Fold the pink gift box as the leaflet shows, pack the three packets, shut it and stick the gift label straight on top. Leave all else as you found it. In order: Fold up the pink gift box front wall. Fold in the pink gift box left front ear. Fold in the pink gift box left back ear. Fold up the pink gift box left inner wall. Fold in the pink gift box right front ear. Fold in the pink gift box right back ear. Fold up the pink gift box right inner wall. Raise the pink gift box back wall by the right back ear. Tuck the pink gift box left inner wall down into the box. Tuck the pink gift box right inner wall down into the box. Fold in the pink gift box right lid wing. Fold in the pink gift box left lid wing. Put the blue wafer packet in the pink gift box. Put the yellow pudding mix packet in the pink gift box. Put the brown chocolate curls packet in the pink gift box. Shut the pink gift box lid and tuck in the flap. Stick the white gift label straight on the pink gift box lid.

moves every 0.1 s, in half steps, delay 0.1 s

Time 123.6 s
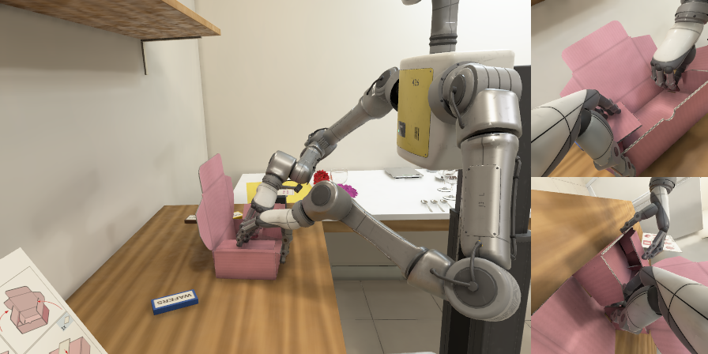C514 R484612525451587507486499401000t517541633i525554634m506554634r488555630e552564623 L494605475469593519589535470098t510502634i525392636m507385634r489388630e590592397

Rt495532484 L492478481513492515500t499496500
Rt495532484 L498470480514484521500t499499500m500501501r500503500
Rt495532484 L507472485510480523500t499501500i500500499
Rt495532484i496478487 L507482491505484516500t499502500r500502500
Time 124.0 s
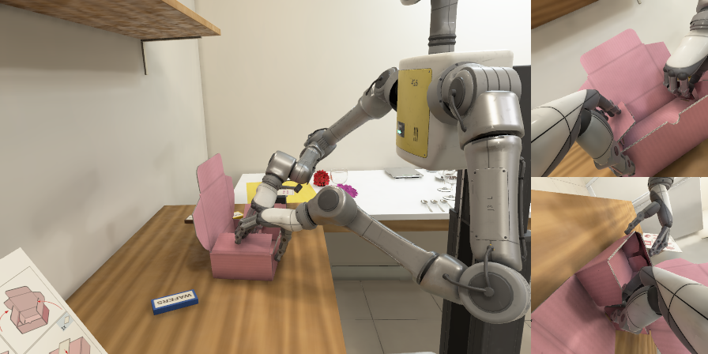C514 R484612525452587507486499401000t517541633i524554634m506554634r488555630e552564623 L492600472457587523586547480092t510499635i525393637m507388635r489393632e597595399

Rt495532484 L504492496501490508500t499502499i500498499
Rt495532484 L502496498500496504500
Rt495532484
Rt494532485 Lt500501500m500499500
